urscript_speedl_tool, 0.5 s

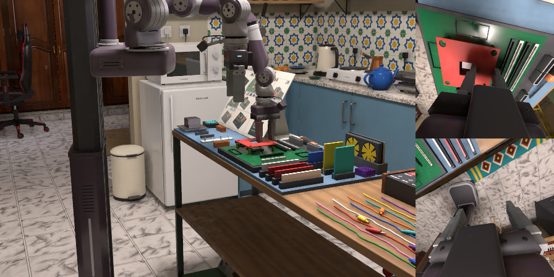R 72 216 1390, 0 100 0, 13 0 -99, 94. L 200 439 1796, 1 100 -1, 92 -1 39, 38. Base. Camera 512, 0 24 97, 100 1 0

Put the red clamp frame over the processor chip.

speedl(in_tool([0.000, 0.000, 0.000, 0.00, 0.00, 0.00]), a=5) # right
rq_move(0) # right
speedl(in_tool([0.008, -0.002, 0.014, 0.00, 0.00, 0.00]), a=5) # left
rq_move(179) # left
set_base([0.000, 0.000, 0.000])
